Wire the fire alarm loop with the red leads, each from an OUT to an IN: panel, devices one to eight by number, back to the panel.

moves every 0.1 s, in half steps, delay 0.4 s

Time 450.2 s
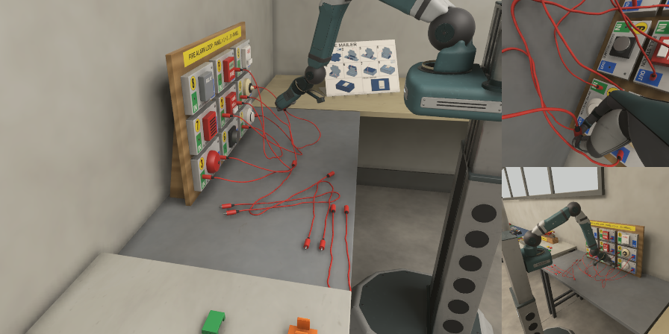C526 R531622634499557582407530478001t515536624i516558625m507545563e579496578

R512554513494516517500
R507548507495510510500
R503544503
R500538500
R501532499
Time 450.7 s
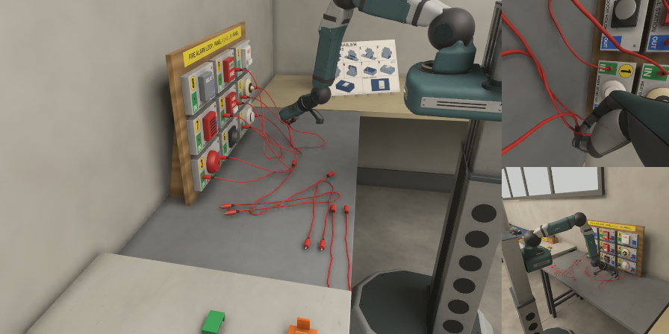C526 R536640640504566575400506500001t515536624i516558625m507545563e578513587

R501524499
R501518499
R500512500
hold
hold
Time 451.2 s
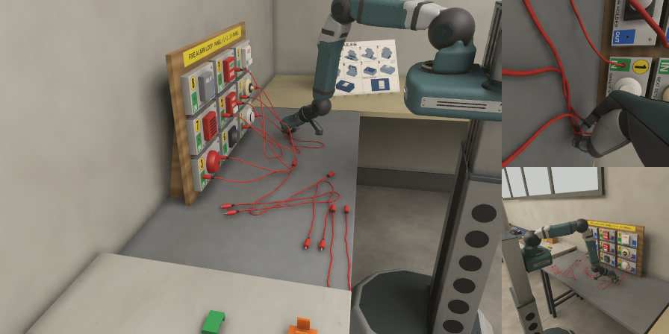C526 R537650640504568573400503503001t515536624i516558625m507545563e577524589

hold
R500500500500500500500
hold
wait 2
R500500500
hold
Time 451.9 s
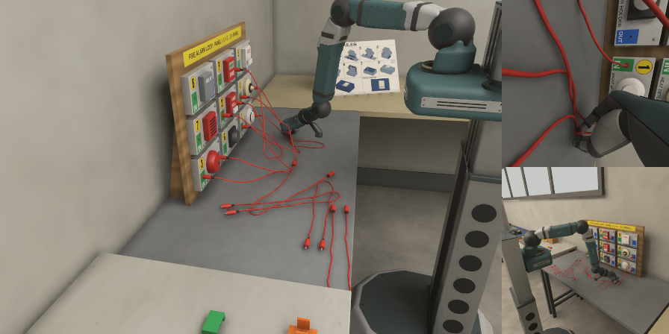C526 R536652640504567574400502503001t515536624i516559625m507545563e576527589

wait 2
Ri503486495
R501502499t501507497i501492497m500500502
R501504499t501497499i500502499m500499507
Rt500491500i499508500m500497508
R503502500t501491500i500508500m499499508
Rt500493501i499507501
Ri500505500m500501503
Rt500499500
Rm500500501
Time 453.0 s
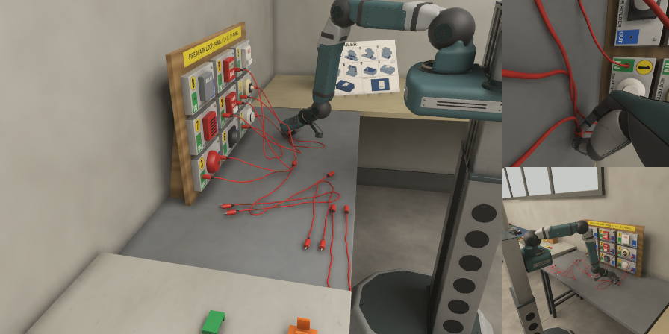C526 R536652640504567574400502503005t515533624i515562625m507543569e576527589

hold
hold
Ri500499500
R500498500
R500486500
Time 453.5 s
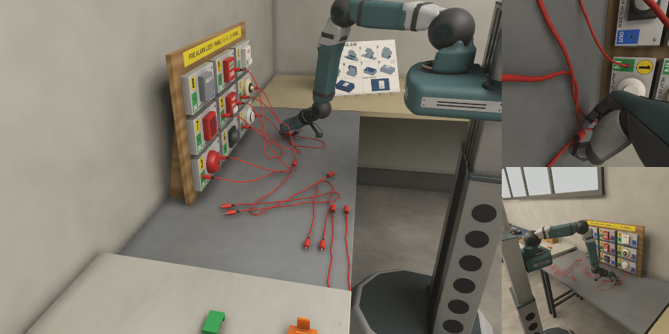C526 R537652640504567574400502503015t515526624i515569625m507543574e576527589

R500472497i500499500
R503468489i500499500
R508468479500498500500
R510470472i500499500
R511474471500498500500
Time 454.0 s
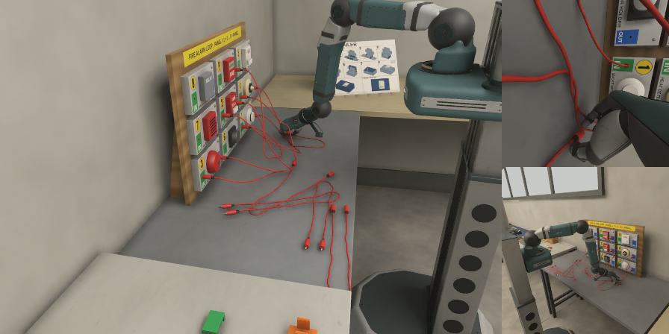C526 R537651640504568574400503503015t515526624i515569625m506543574e577526589

R507484480
hold
R500500500
hold
hold
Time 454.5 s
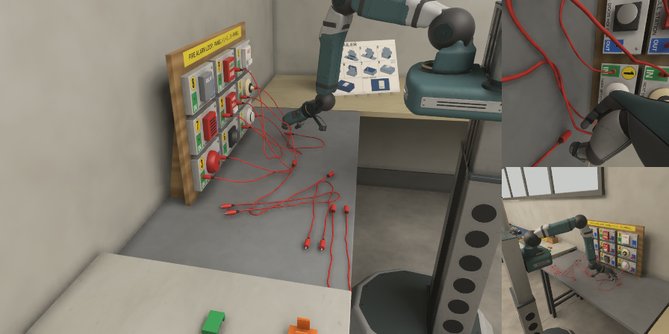C526 R538643635503568574400502502015t515526624i515568625m506543574e577516587

R508490503484520518500
R515478508467540538500
R518474508461546546500
R518476511461546546500t500501500
R519478509461546546500t500505499i500495499m500500499
R519476509462546548500t500502500i500498500m500501500
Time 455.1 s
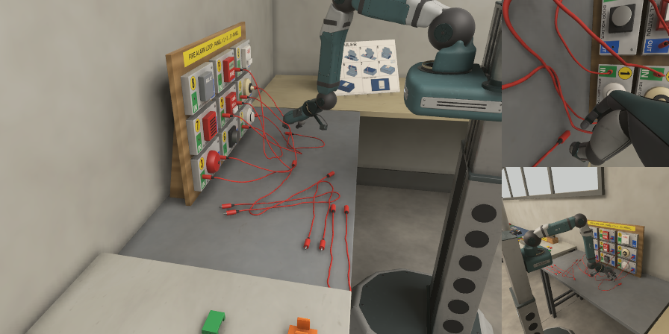C526 R539641634503571570400497507015t515526624i515568625m506543574e577515587

R521478508464546549500t500499500i500501500m500500501
R522480509464546549500t500497501m500500501
R522484509464546549500
R519490509465544551500
R518500508467544552500
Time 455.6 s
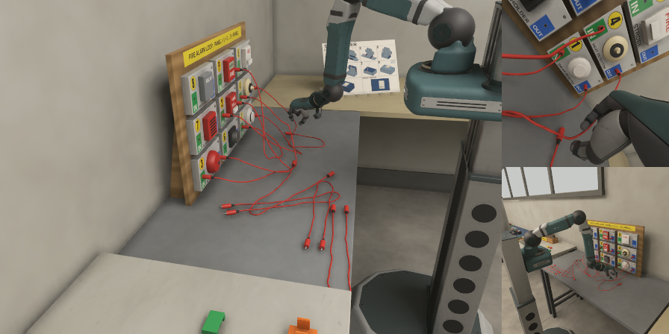C526 R544635635490591540423468555010t515529624i515565625m506543573e583509589

R515508508467542552500
R512516510465542554500
R511520509465540554500
R510526508468538551500
R508532509471534548500
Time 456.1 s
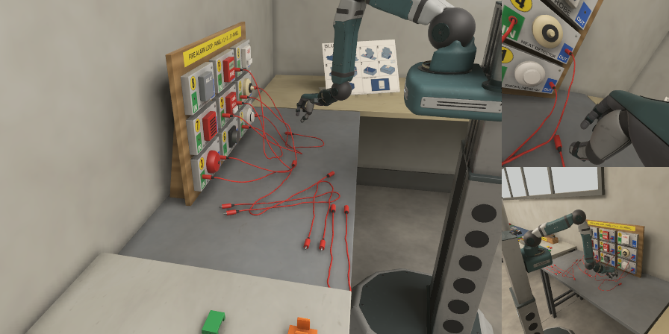C526 R548632636458589520471467590015t515526625i516568625m506543574e587508593

R507546507477526537500
R505554506486516523500
R503536503
R503512500500502503500
hold
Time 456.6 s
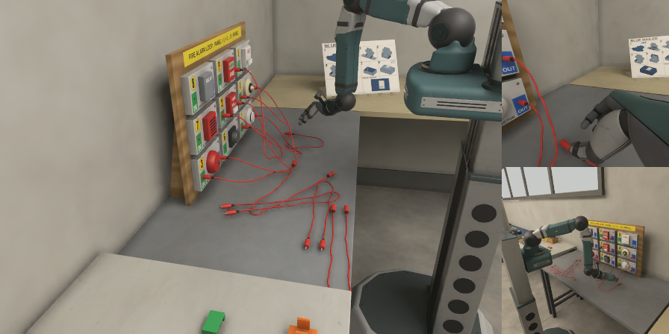C526 R549637638426565517517494598015t515526625i516568625m506543574e588519597

hold
hold
R481508509499498499500
R462514518499496499500
R458518522500496500500
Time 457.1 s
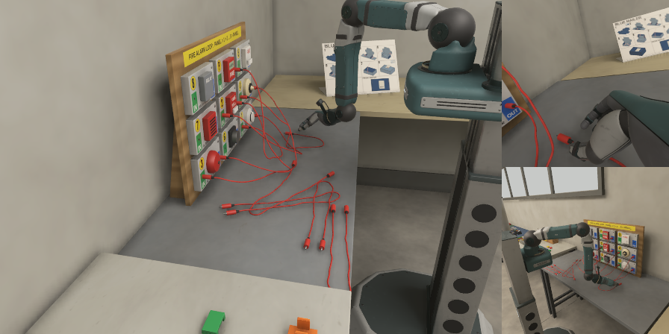C526 R549644639421558519524502597015t515526625i516568625m506543574e587528598

R464518520500496500500
R474520513
R484522506500498500500
R493522504
R499516501
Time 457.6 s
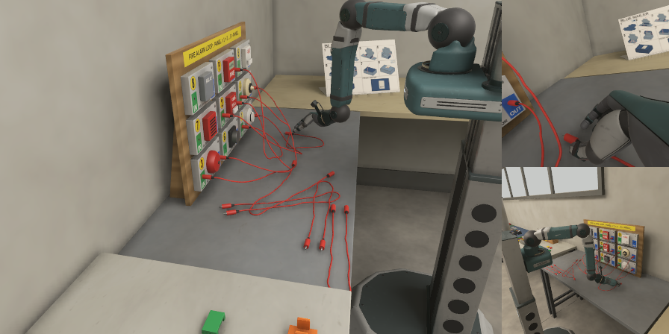C526 R544647641421558517522503597015t515526625i516568625m506543574e586531597

R501510501
hold
hold
Rt499507500i499497501
hold
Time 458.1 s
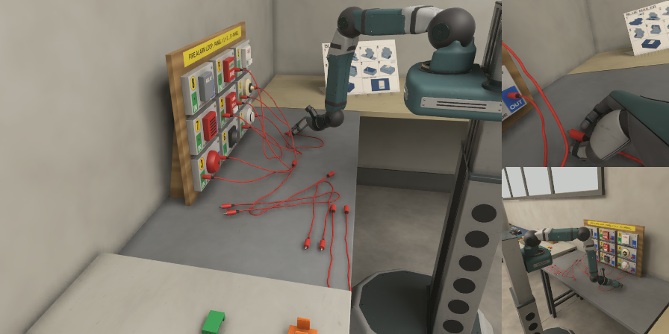C526 R539652644420558515521503598015t515526625i516568625m506543574e584537596

Ri499496500
Rt500506500i500494500
Rt500505500i500493500
Rt499505500
Rt499506499i500491499
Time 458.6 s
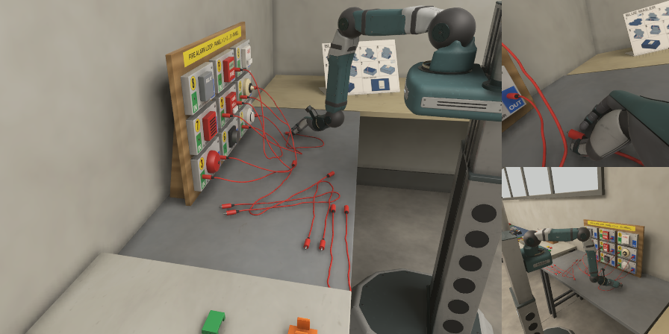C526 R539652644420558515521502598009t515531625i516566626m506543574e584537597

Rt500504499
Rt500509497i501487496m500500498
R499506496t501515494i502482493m500500497
Rt502516494i503481493m500500497
Rt502518494i504481493m500500497
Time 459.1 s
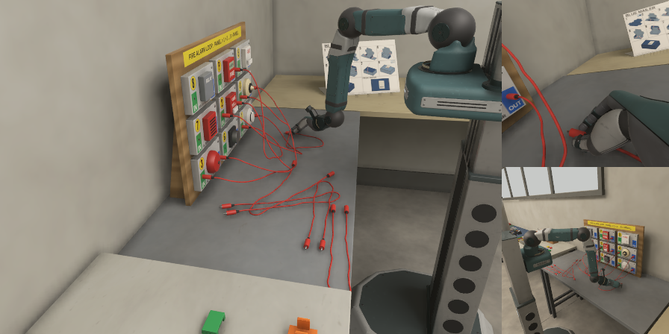C526 R539652644420558516521502598001t515536625i516561627m506543574e585537597

Rm500500497
Rt501517494i502481493m500500497
Rm500500497
R500500500
R503490497t502516494i503481493m500500497
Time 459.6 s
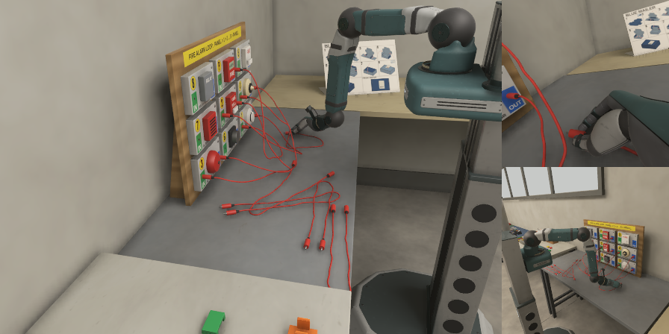C526 R539653644420558515521502598000t516537624i518560627m506544570e585537597

R510478496
R527470491500504500500t502513496i503484495m500500497
R542466486500506500500t502508497i501489496m500500497
R540460482496506501500t501508498i500489497m500501498
R529450479494506503500t502510497i501488496
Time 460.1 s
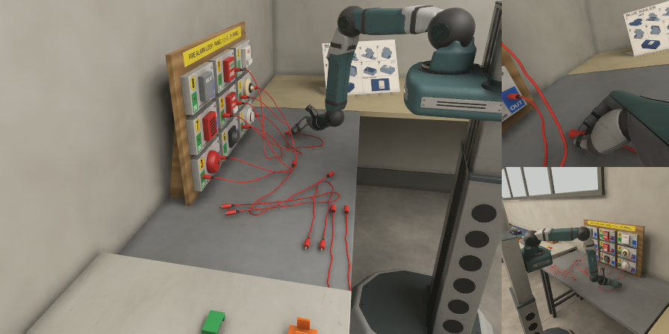C526 R539651644420558515521503598000t515537624i516560626m506544566e584536597

R511432474490504504500t502512497i502487496
R493416471486502505500t502514496i502486495
R482410468483502505500t502515495i502485494
R479408468481502506500t502516494i502483494
R476408468481502506500
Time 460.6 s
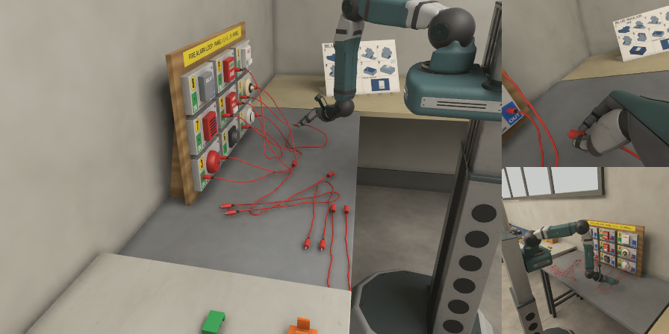C526 R548639639420558517525506596001t515536625i516560626m506545563e587524597

R472408469480502505500
R466410469481500503500t503515495
R462412470481500503500t503513496i503485495
R456414470481502503500t502511496i502486495
R452416471480502502500t502513496i502485495
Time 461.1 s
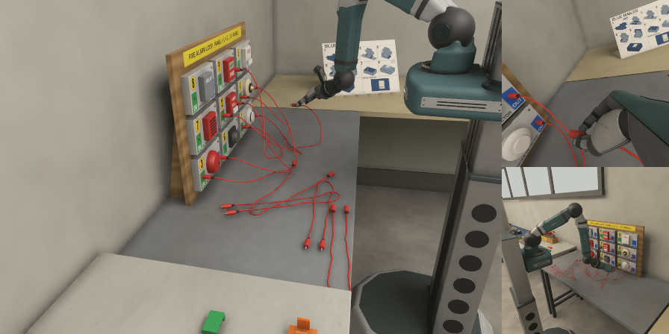C526 R544614631418556510527524593000t515537624i515560626m506545563e589497588

R446418474480500502500t501509498i501489497
R442420475482500501500t502511497
R440430479484500501500t502513496i502487496
R440440485486500499500t502511496i502488496
R437454493489500499500t502512496i502487495
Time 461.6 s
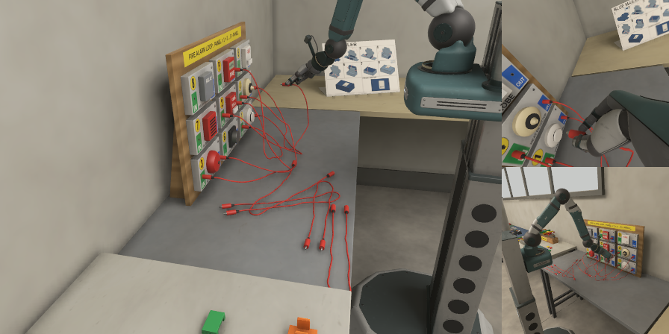C526 R533590623416554501528541587001t515536625i516559626m506545563e595474570

R435466500492498500500t502508498i502491497
R435480506494496500500t502510497i502490497
R433490513499496501500t502511496i502488496
R434498517500496500500t502509497i501491497
R440500517500494500500t501510497i501489497
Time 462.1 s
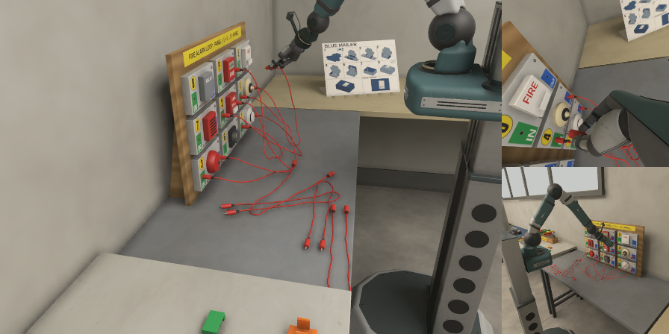C526 R516574619416554494528552581001t515536625i516559626m506545563e598466559

R463500510t501509497i501490497m500500501
Rt501508498i501491498
hold
Rm500500501
hold
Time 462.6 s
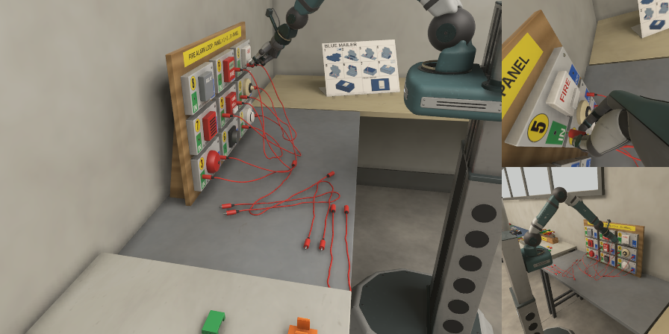C526 R499572622417554489524554581001t515536624i516560626m506545563e590472562

hold
hold
hold
hold
hold
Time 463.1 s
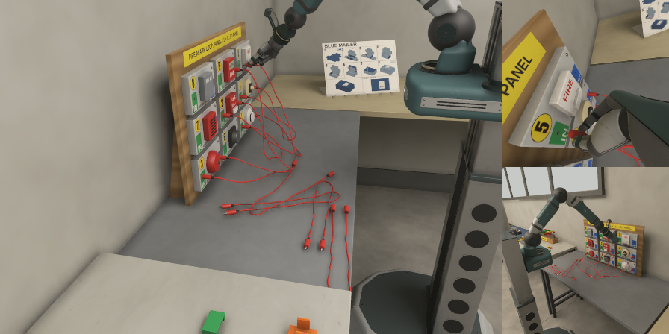C526 R499572622416554489524553581001t515536625i515560627m507545565e590472562

R490498501499498499500t501506499i501493498
R479498500499496496500t500502499i500498499
R479500503t500499500i500501500
R484500504499500499500
R491500502t500501500m500500501
R496498501500500500500i500498500m500500502
R496500501i500497499m500497505
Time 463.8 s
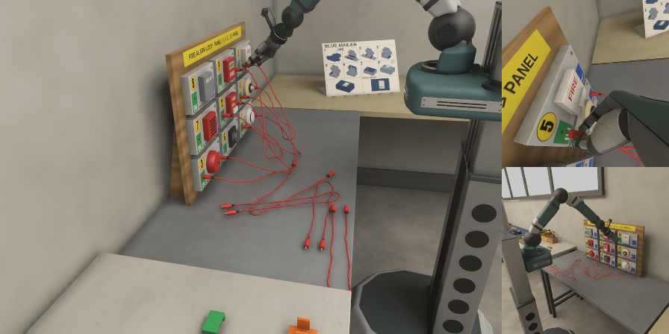C526 R496572622418555488524553581002t515536625i515560627m507545565e589473562

Rm500498505
R499500499499502501500i500498499m500500503
R499500499498504504500i500499500m500500502
R500500500501502504500m500500502
R500502500506498503500m500500502
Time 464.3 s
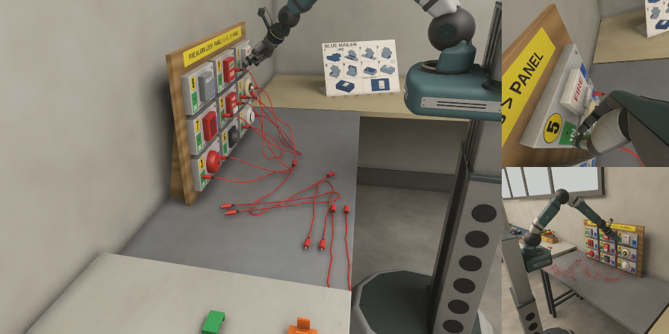C526 R494572623418555487524554581000t515537625i516559626m507544567e587474563

R499498501504494496500m500500502
R497496503500494492500m500500502
Rm500501502
R500502500497502500500
R501500499497504503500
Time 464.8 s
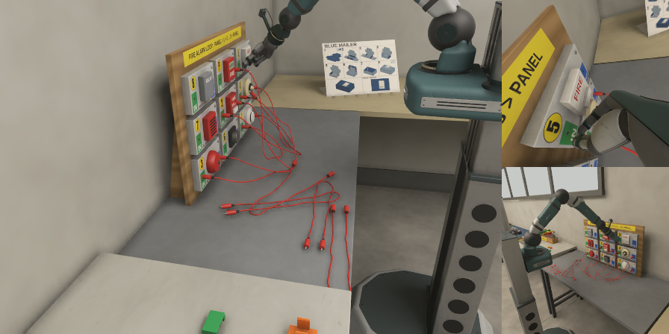C526 R494572623417554488523553581000t515537625i516557626m507543572e587475563

hold
hold
hold
R520502495500502500500t500495500i499505500
R542504489
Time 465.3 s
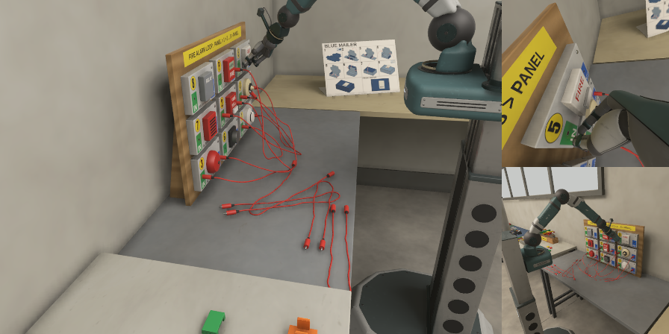C526 R494572623418556487524554581000t515537625i516557626m507544574e587475563

R546512488501502501500t500493500i499507500
R540526493504502502500t500496500i500504500
R537540499504500502500t500496500i500504500
R534548502507500502500t500497500i500503500
R534550502508500503500
R533546500506500503500
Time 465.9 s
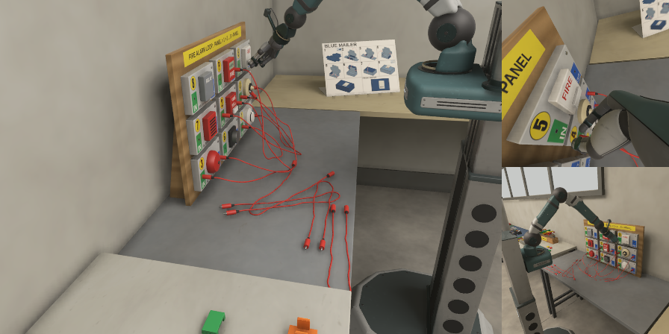C526 R501573621417555489525554581005t515532625i515561626m507544574e590472562

R520528501
R507510502
R503500500500500500500
hold
hold
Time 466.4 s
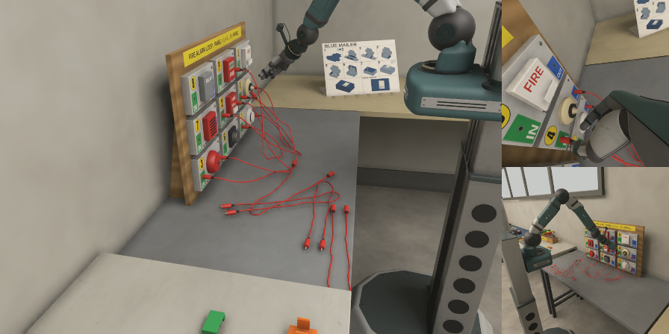C526 R510585621416554492524549584012t515528625i515566626m507544574e589475565

R499500501
hold
hold
R503512497518496516500
R506524495537494531500
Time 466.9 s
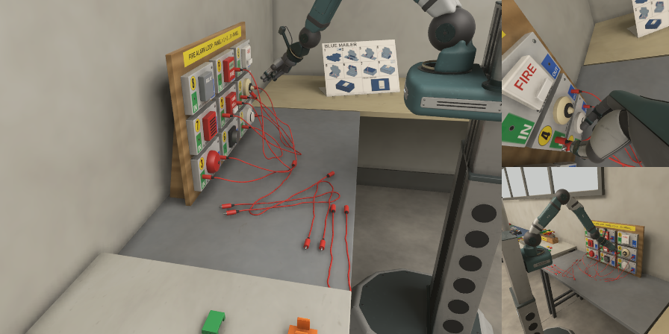C526 R511586621416554493524549584012t515528625i515566626m507544574e589475566

R507528493542494537500
R505528493545494537500t500501500
R503530494545496537500
R500532494544496536500
R499534496544498536500
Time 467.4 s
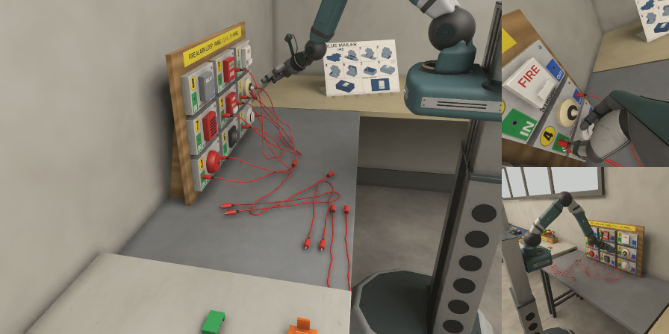C526 R511589621409542498515537592012t515528625i515566626m507544574e586479568

R499534496542498537500
R497536497541500536500
R493538498542500534500
R493538498542502534500
R494536500538502533500
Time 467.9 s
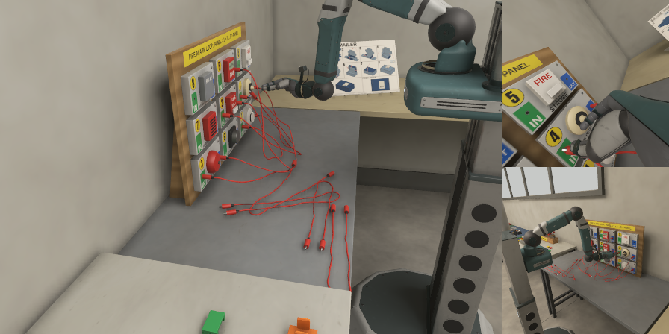C526 R511596620401509505505500600011t515529625i515566626m507544574e574504578

R500522500522502521500
R503508500507500507500
hold
hold
hold
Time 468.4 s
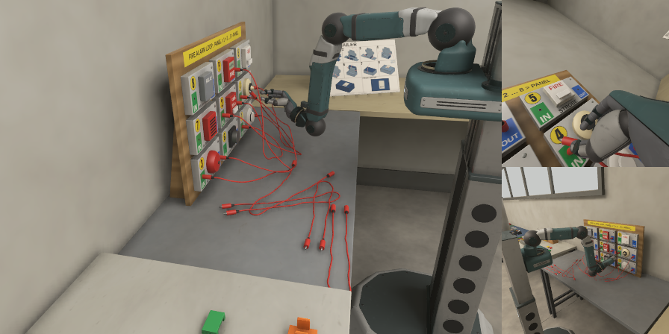C526 R509604619403478503511466593011t515529625i515566626m507544574e569539582

hold
R486498502501498501500
R473496503501496504500
R470498503
R473498503500496503500
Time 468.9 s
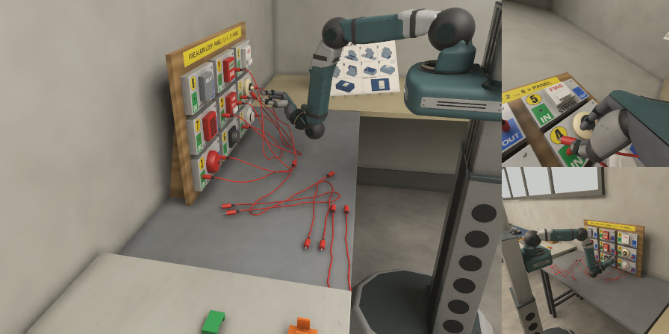C526 R509604619403476503511465593011t515529625i515566626m507544574e569543582

R476498503
R481498503501498501500
R490498501
hold
hold
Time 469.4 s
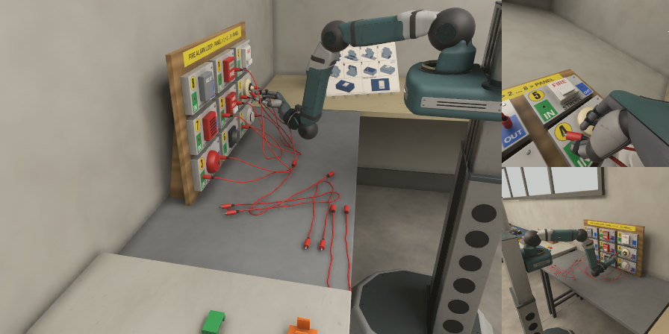C526 R503604620404473500510465593011t515529625i515566626m507544574e568545580

Rt500506500i500494500
hold
Rt500506500i500493500
Rt500505500i501493500
Rt500502499i500497499
Rt500507497i501493497m500500499
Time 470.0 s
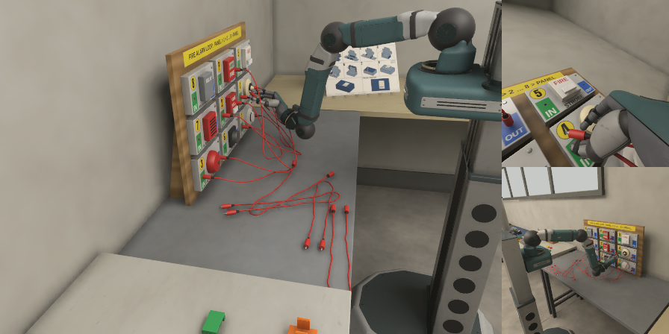C526 R501603620404473499509464593011t515529625i515566626m507544574e568546579

Rt501512495i502488495m500500497
Rt502515495i503486495
Rm500500497
Rt501509498i501491497m500500497
Rt501505499i500494498m500500497
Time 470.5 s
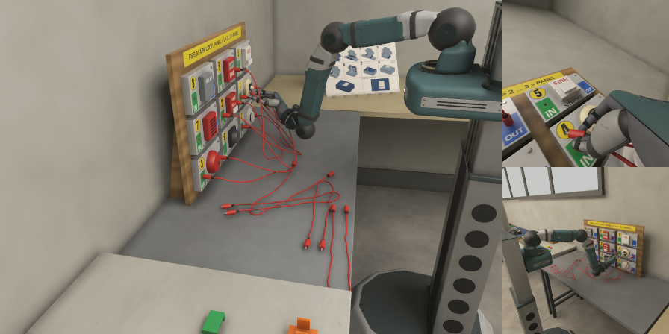C526 R501603620404473499509464593002t515534625i516559626m507544574e568546579

Rm500500497
Rt502507498i501495498m500500497
Rm500500497
hold
hold
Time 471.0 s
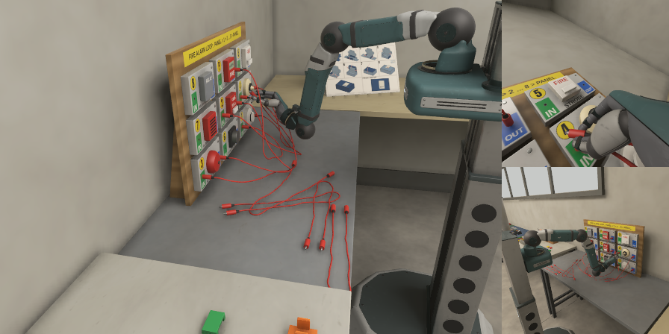C526 R501603620404473499509464593002t515534624i516558625m507544569e568546579

hold
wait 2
R500498500499500499500
R504484499492500494500
R510470499484498488500
R511464498478498482500i501493498m500500499
